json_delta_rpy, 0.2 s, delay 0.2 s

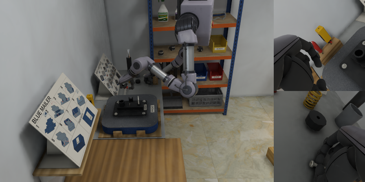R 442 -316 -3, 0 0 -100, 85 -53 0, 0, tips 16 38 107, 21 51 109, 5 44 66, -12 41 58, -27 39 53. L 390 329 337, 0 -1 -100, -100 1 0, 12, tips 16 -27 108, 23 -66 109, 5 -43 74, -11 -40 66, -27 -38 59. Base. Camera -137 1562 1143, 30 -80 -52, -95 -31 -7

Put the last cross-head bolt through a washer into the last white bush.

{"right": {"position": {"x": 9.4, "y": 6.3, "z": 19.7}, "rotation": {"roll": 1.7, "pitch": 0.2, "yaw": 0.2}, "thumb": {"thumb_x": -0.4, "thumb_y": -1.1, "thumb_z": 0.9}, "little": {"little_x": -0.2, "little_y": 0.4, "little_z": -0.3}}, "left": {"position": {"x": 26.6, "y": -13.6, "z": -16.9}, "rotation": {"roll": -3.1, "pitch": -0.4, "yaw": -3.4}, "grip": 0.20}}
